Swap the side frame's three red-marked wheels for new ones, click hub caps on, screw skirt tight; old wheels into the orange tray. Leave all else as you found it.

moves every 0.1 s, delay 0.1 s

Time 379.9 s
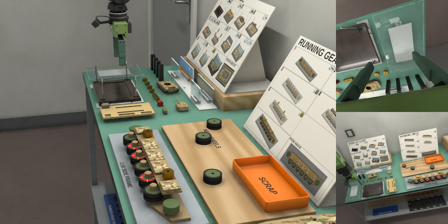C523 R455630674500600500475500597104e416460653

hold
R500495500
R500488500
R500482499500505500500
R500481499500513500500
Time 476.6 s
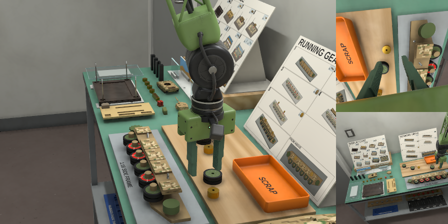C523 R513632477500600500407500462049e464464474

R464497533500506501500
R463500534500507501500
R464502533500507500500
R468504529500506500500
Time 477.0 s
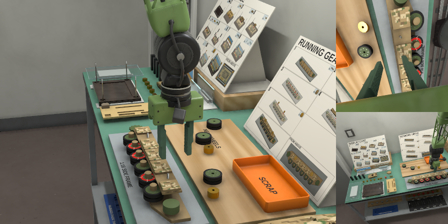C523 R497632492500600500404500472049e460459486

R474507523500504500500
R485512514500503501500
R493515506
R499513502
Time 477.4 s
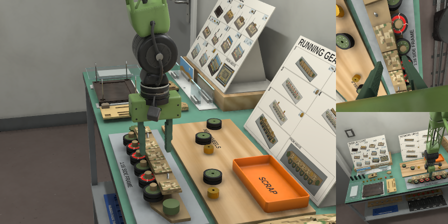C523 R490637499500600500403500477049e460462493

R500508500
hold
R500501500
hold
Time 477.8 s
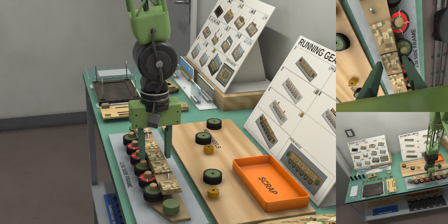C523 R490639499500600500403500477049e461464493

hold
R500500500500500500460
R500500500500500500460
R500500500500500500460
R500500500500500500460
R500500500500500500490
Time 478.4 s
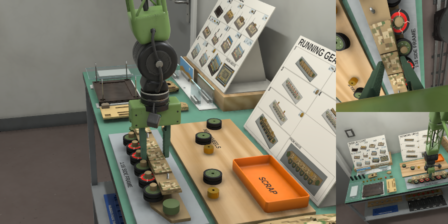C523 R490639499500600500403500477042e461464493

R500500500500500500490
R500499500500500500490
R500494500
R500488500
R501484502
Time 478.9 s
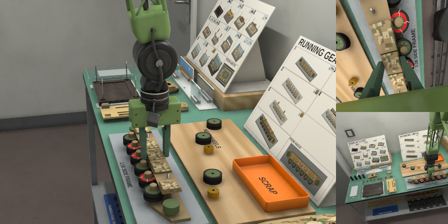C523 R490637499500600500403500477042e460461493

R504483507
R509486521
R514491534
R518497543
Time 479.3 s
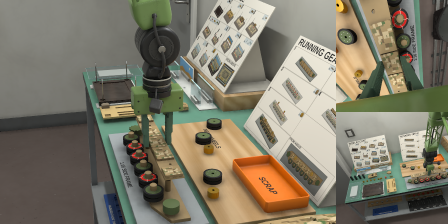C523 R492631505500600500403500477042e457458499

R520500547
R520504547
R519510543
R513520531
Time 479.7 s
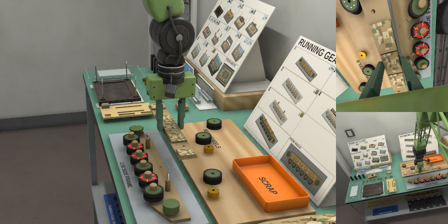C523 R501632526499600499403499477042e456464513

R507529518
R504530508
R501525502
R500517499
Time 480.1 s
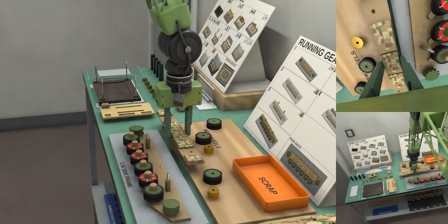C523 R504644533499600500403499477042e460476517

R500509499
hold
R500501500
hold
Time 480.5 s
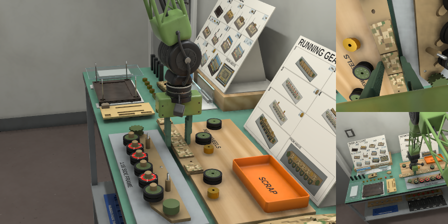C523 R504647532500600500403500477042e461478517

hold
R500500500
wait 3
R500500500500500500510
R500500500500500500508
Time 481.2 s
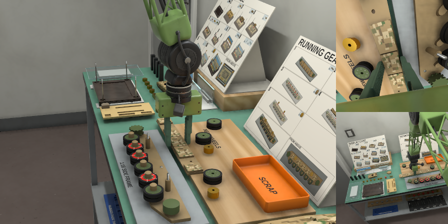C523 R504647533500600500403499477042e461478518

hold
hold
R500497500
R500491500
